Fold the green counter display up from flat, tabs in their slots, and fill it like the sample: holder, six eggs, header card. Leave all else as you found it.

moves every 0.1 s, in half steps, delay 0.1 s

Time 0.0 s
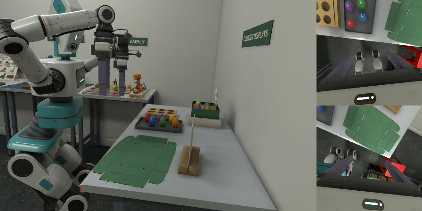C514 R450538457500600500513500401128e387494425 L453555543500600500513500401128e432501615

hold
R500496500 L500496500
R500486500e500486500 L500486500e500486500
R500470500e500470500 L500470500e500470500
R500458500e500460500 L500458500e500460500
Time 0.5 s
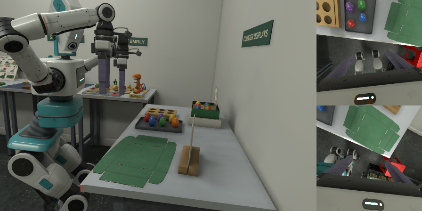C514 R450534457500600500513500401128e387491425 L453552543500600500513500401128e432497614

R500450500e500454502 L500450500e498456498
R500452500e500454502 L500452500e498456498
R500460500e500458500 L500460500e500458500
R500460500e500460500 L500460500e500460500
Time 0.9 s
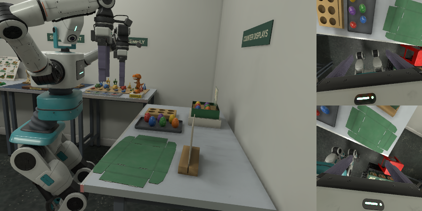C514 R450524457500600500513500401128e387481425 L453541543500600500513500401128e432488614

R500460500e500462500 L500460500e500460500
R500462500e500462500 L500462500e500462500
R500462500e500462500 L500464500e500462500
R500464500e500462500 L500464500e500462500
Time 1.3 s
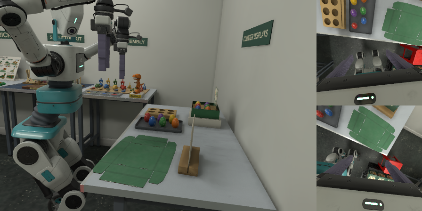C514 R450516457500600500513500401128e387474426 L453533543500600500513500401128e432481614

R500462500e500462500 L500462500e500462500
R500464500e500464498 L500464500e502464502
R500474500e500468494 L500474500e504466502
hold
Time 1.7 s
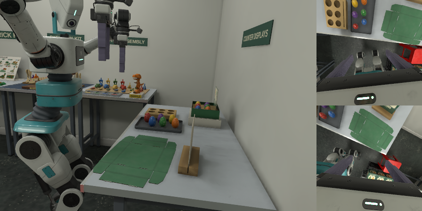C514 R450508458500600500513500401128e387464425 L453525543500600500513500401128e432471614

L500498500
hold
R500496500
hold
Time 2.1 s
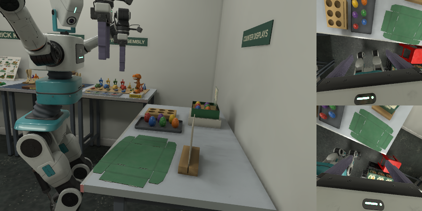C514 R450508457500600500513500401128e387464425 L453525543500600500513500401128e432470614

R500500500500500500460 L500500500498500500460
R504518510510510500460 L492510498482494512460
R506538522522522498460 L478520496462488526460
R510544530530526498500 L474520498452484532460
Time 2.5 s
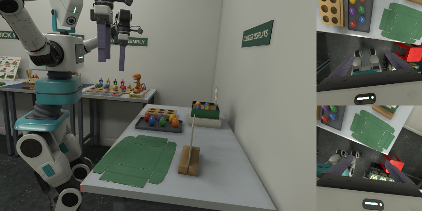C514 R451512460501600508505508400114e387468422 L451527543491598485518487403101e434476623

R508544530532528500460 L472512500452480532460
R508542532532530500460 L474504502452476532460
R510538534532532500460e498582470 L476498504454474532460
R512532534532532502460e498580476 L480492508458474532460
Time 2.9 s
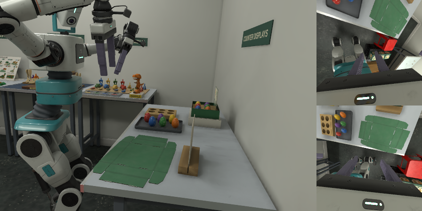C514 R453521467506595532482533407088e386485415 L445528543475582448541460418023e431493644

R514526536532530502460e484550486 L484488510462474530477
R516522536534530504500e464510496 L486484514464472530500
R518518538538534506500e454488502 L488480518464468534500
R524516538540538506460e452486504 L494476522464466536500
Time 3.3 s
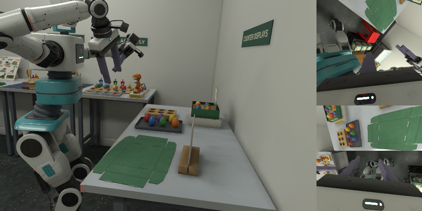C514 R457526475513583554460555427052e380491413 L442525546474556421568453444000e421507661

R528512538542538506460e458490504 L500474524464464536500
R532506536544540510460e466492504 L506474526466464536500
R536500534546542512460 L510472528470464536500
R542496532546542514479 L516472530472462538500e426514544
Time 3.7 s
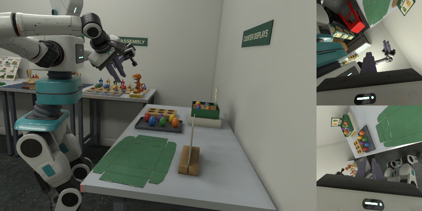C514 R463528483526565571440568459010e374489414 L442520551485530406589462474000e409515671

R544494526548542516500 L522472530472462540500
R548492522548542516500 L530474532472462540500
R550490516548542518500 L536474536472462540500
R552490512548540522500 L542478538474464540500
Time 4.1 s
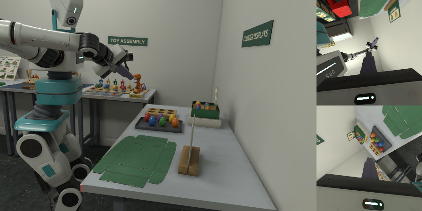C514 R473527489544542580425566507000e372490414 L448513559509508401599490508000e393518680

R554490508548540524500 L546482538474464542500
R556494504546538526500 L552486540474464542500
R556498498546536528500 L556488544474464542500
R558502496546536530500 L560494546472466542500
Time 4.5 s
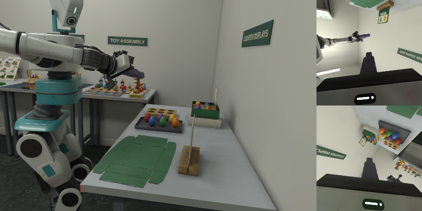C514 R487525490563522575424535555000e376496412 L461509569540495408588530537000e380518684

R558506496546536530500 L562500548472466542500
R556512496544536532500 L566504550472466544500
R552516494544534534500 L564510550472468544500
R550522496542534536500 L564518552472468544500
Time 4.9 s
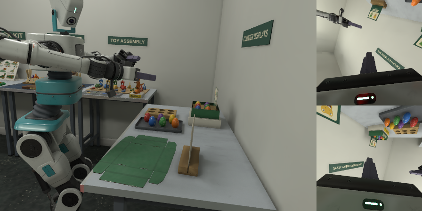C514 R499528489577516562439492579000e383503411 L475510580564494423561565545000e377518684

R548528498540532538500 L562524552472468544500
R544536502540530540500 L558532548470470544500
R540540504538530540500 L556540544470470546500
R534542510536530542500 L552546542472470546500
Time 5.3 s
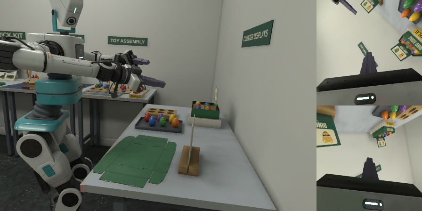C514 R509535490584524548467452581000e393508412 L488518591581504441523590537000e380517684

R526546514534530542500 L544550536472472546500
R518548520530528542500e556506514 L538558530472474548500e528508492
R510550524528526544500 L532562524474476548500
R502548528524526546500 L522564514476476550500
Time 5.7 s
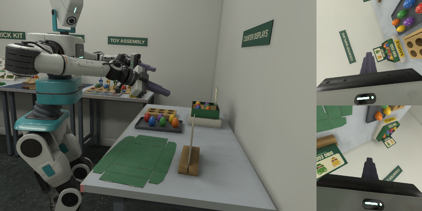C514 R514546494582542538504428570000e405510415 L497530598586523455482597516000e386518682

R494552534522526546500 L514564506478476550500
R484548538520524546500 L506564500480480550500
R474546540516524546500 L500564494480482550500
R466542542512524546500 L490560486484482550500
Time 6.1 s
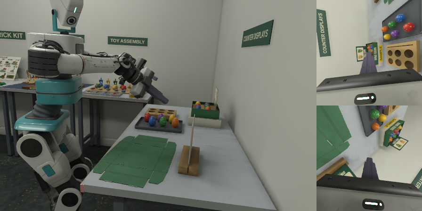C514 R510557502570565531543428554000e418511421 L498545599579549462445584495000e394519679

R458538542508522546500e556490532 L480558478486482550500
R448532544506520546500 L472552474488484550500
R440526542502520546500 L464546472492486550500
R432518540498520544500 L456540468496488550500e548484472
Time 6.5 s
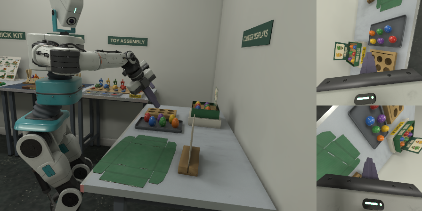C514 R499564512547585525574447541000e430509429 L492557593559573465420556479000e405519673

R424512538494518544500 L448532468498490550500
R418506534490516544500 L442524470502492548500
R414496528486514542500 L436518470504492548500
R410486522482512540500 L432508472508492548500
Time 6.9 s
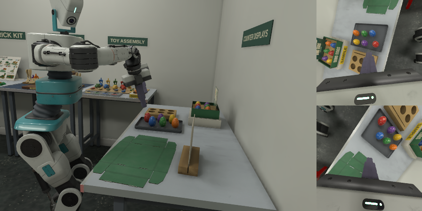C514 R483566519523596515590473533000e439507437 L481562587534588468407527474000e413516668

R408480516478508538500e538462556 L428500478510494546500
R428482508480506528500e528466546 L442496484510496534500
R468490502 L474496494506500516500
R494498500498500504500 L496500498
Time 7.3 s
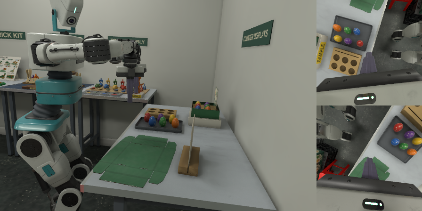C514 R466562521501600500596499529000e447500449 L468562582508597476404501471000e422513660

hold
hold
hold
hold
B500500496
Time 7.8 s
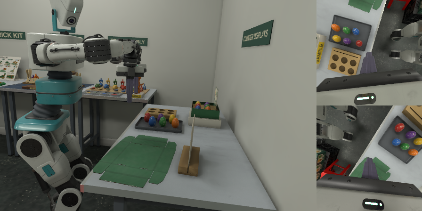C514 R466562521500600500596500529000e447501449 L468562582508597476404500471000e422513660

B500500489
B500500480
B500500472
R498500498 B500500465
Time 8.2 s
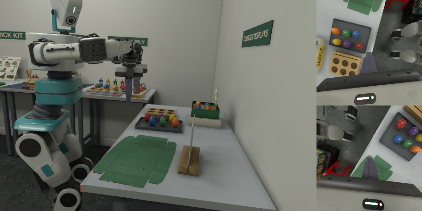C514 R465562517500600500597500525000e444501446 L470562578507597475403500475000e426513658

B500500459
L500500498 B500500452
B500500445
B500500439
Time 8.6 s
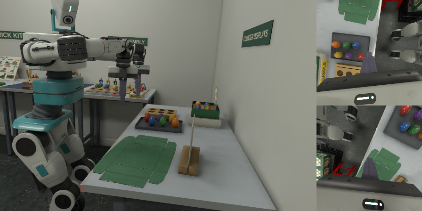C514 R459562503500600500599500512000e430501436 L473562562503597475401500489000e439513648

R500500498 B500500435
B500500431
B500500427
L500498498 B500500424
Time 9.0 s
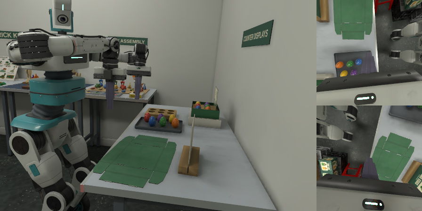C514 R446562480500600500599500488000e399501422 L473562535497597475401500513000e463513624

B500500421
B500500420
B500500420
B500500420
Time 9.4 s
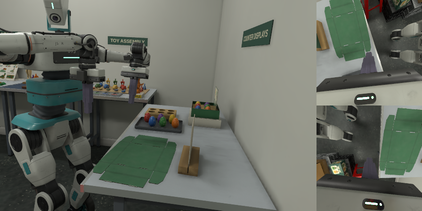C514 R427562461500600500593500464000e367501416 L467562507491597476407500537000e479513596

B500500421
B500500423
B500500425
B500500429
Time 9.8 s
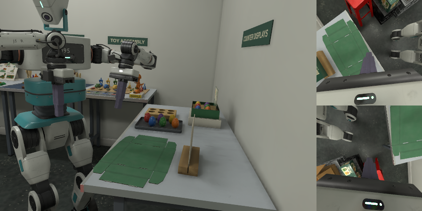C514 R404562447500600500582500442000e335501418 L454562482485597479419500558000e487513566

B500500433
B500500438
B500500443
L500500502 B500500449
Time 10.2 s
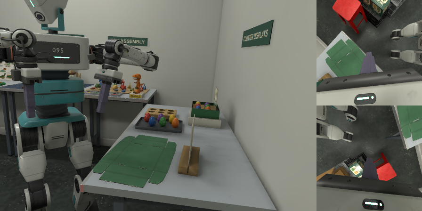C514 R386562441500600500570500429000e316501424 L441562467482597482430500572000e489513546

B500500455
B500500462
R502500500 L502500500 B500500470
B500500478
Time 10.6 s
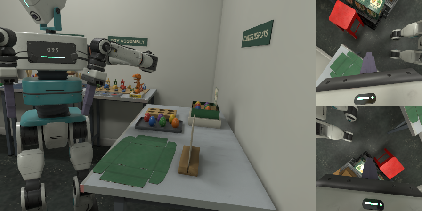C514 R371562438500600500559500420000e296501433 L429562456480597485441500581000e487513525

B500500485
R502500500 L502500502 B500500493
B506500498
B519500500
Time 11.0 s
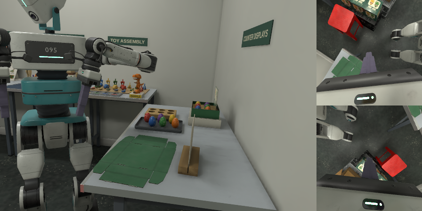C514 R368562438500600500557500418000e294501434 L427562454479597485443501582000e487513521

B534500500
B546500500
B551500500
B549500500
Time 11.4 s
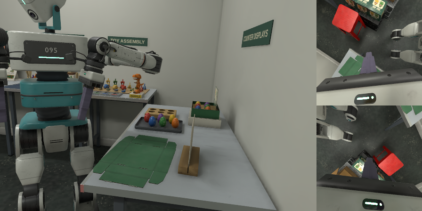C514 R376562420500600500557500418000e302501417 L435562437479597485443500582000e495513505

B541500500
B528500500
B512500500
B501500505
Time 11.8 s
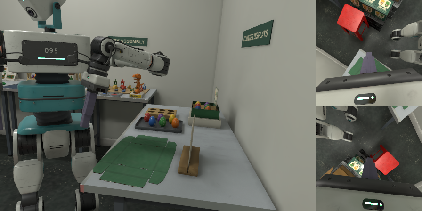C514 R382562408500600500557501418000e307501405 L441562425479597486443500582000e501513492

B499500516
R500500502 L500500500 B501500528
R504502498 L504502498500498502500 B503500539
B505500549
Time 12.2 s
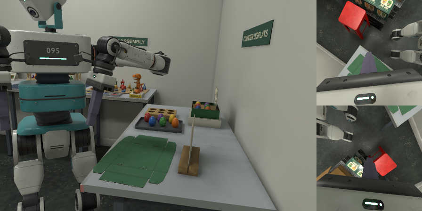C514 R391562409500600500563500423000e317501400 L448562430480597483437500577000e502513503

L500500502500500500500 B506500558
B506501565
B506501570
L502500502 B506500573
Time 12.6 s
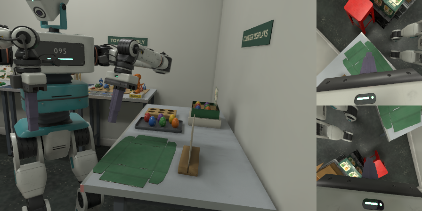C514 R410562412500600500576500434000e335501391 L463562442483597480424500565000e504513520

R500500502 B507500575
B507500575
R502500500 B506501572
B506501568
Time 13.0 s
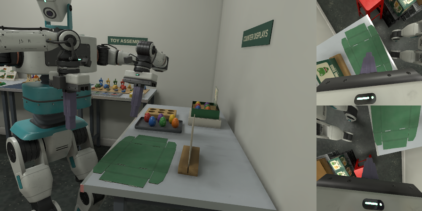C514 R438562422500600500590500456000e375501382 L481562465489597477410500544000e500513554

B505500561
B504500553
B504500544
R498500500 B503500534
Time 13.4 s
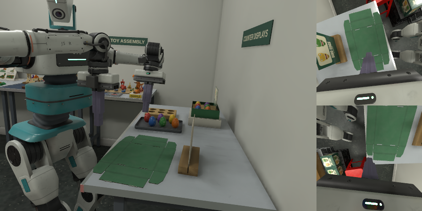C514 R453562432500600500596500471000e395501382 L489562481492597475404500529000e495513570

L500500498 B502500523
R498500498 B501500511
R498498498 L498498498
hold
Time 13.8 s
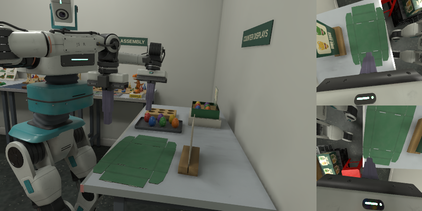C514 R458562436500600500597500476000e405501383 L491562487494597475403500523000e491513578

hold
hold
R490526524500502500500 L496540478492500502518
R480552550500504500500 L492580456484500504500
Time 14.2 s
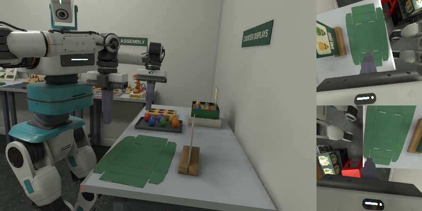C514 R458562436500600500597500476000e405501383 L491563486494596474403500524000e491513577

R478560558500504500500 L492596452480500506500
R478558558500504500500 L492594452480498504500
R476558558500504500500 L490594450480498504500
R476558558502506500500 L492590452480500504500
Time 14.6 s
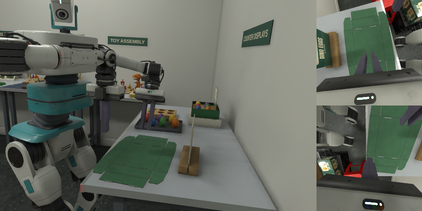C514 R453576449500600499596500473000e410506386 L489584475490591461403500523018e489525577

R478558556502506500500 L494582464484500502500e486544496
R478558556500504500500 L496570478490500502500
R478558558500504500500 L500550492494498500500
R478554554502504498500e530530532 L498528500
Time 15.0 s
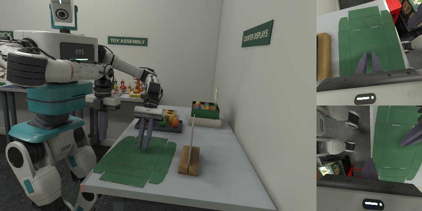C514 R447589462500600499595500469000e418514392 L488601468488587452403499523018e486536575

R484544536 L486512502
R494532516500502500500 L474512500
R500516504 L464512498
L466514498
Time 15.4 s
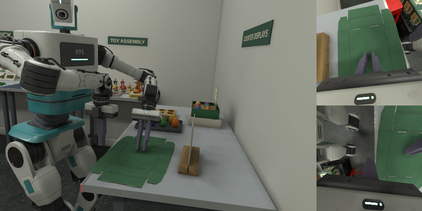C514 R445598469500600499594500467000e423519398 L485602468490586450402501522017e485538576

L482520504
L498526508
hold
L500528508
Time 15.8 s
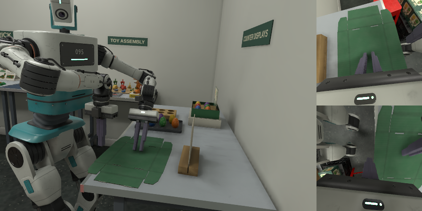C514 R444598469500600500594500467000e423520398 L483602468489586449403501522017e485539576

hold
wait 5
R504500498
hold
hold
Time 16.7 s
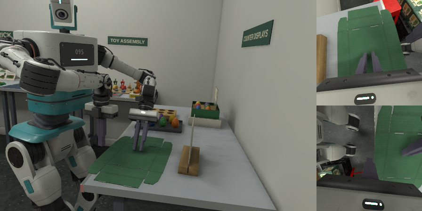C514 R445598468500600500594500467000e423520398 L483602468489585449403501523017e485539577

hold
R504520496502498500500 L502528510
R508538494
R506532494500498500500
R504516498 L500528510
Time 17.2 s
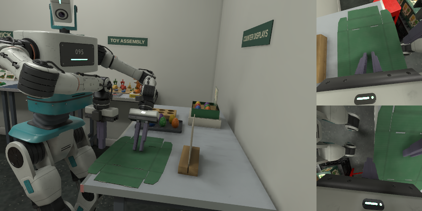C514 R445603468500600500595500468000e422523397 L483602468489585449403501523017e485539577

R510506498 L498528512
R516502496 L496528512
R516500498
R516498496 L494528512
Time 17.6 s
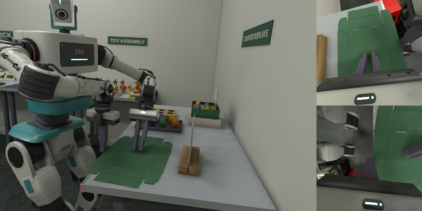C514 R447604467500600500595500469000e422523398 L483602468489585449403501523017e485539577

R516494496510502494500
R516492496522502490500
R514492498528500488500
R514492496528496488500
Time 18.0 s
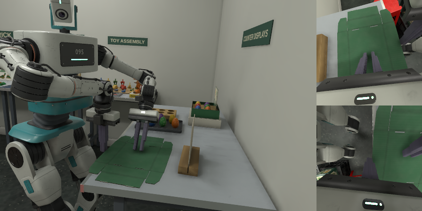C514 R447603467502599511595502469000e414524391 L483602468490585449403502522017e485539577

R514490494520484490500
R514488494512474492500
R518482494504482494500
R520472494500494496500
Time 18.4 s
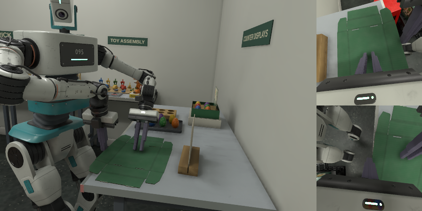C514 R448601467503597526598501482000e407523386 L483602468490585449402502522017e485539577

R526468494500504496500 L494528510
R530468492500512498500 L496528508
R534472492e510478502
R536480490 L496528508506502502500
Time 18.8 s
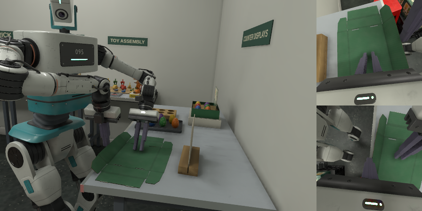C514 R452594466505597526598501479000e409519386 L483602468490585449402501522017e485539577

R540490490
R544500488
R548512488
R548520488
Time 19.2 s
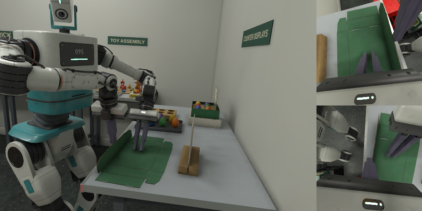C514 R459592465505596526598501479000e411518388 L483602468489585449403501523017e485539577

R542526488 L498528508
R532532490
R522534492
R514534494
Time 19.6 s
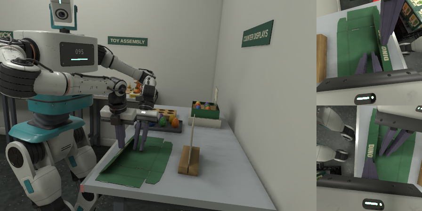C514 R467597463505596526598501479000e414521390 L483602468489585449403501523017e485539577

R510532496
R506524496
R492490498
R484454500496502500500
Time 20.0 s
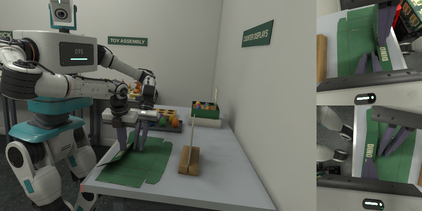C514 R468598463505597526598500479000e414521391 L483602468489585449403501523017e485539577

R504440496486504502500e526452512
R532450492478508506500
R544474492484518508500
R546492490494530504500
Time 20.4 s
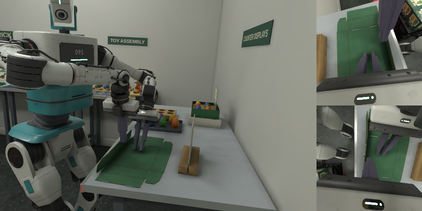C514 R471587462504599515596500474000e422513395 L483602468489585449403501523017e485539577

R544500490498534502500
R544502490498536502500
R544504492498536502500
R544504490498536502500
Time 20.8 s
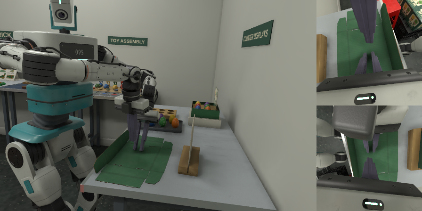C514 R481587460505599511586501449000e426513400 L483602468489585449403501523017e485539577

R542504490498536502500
R542502490498534500500
R544502490498534500500
R544502490500536502500
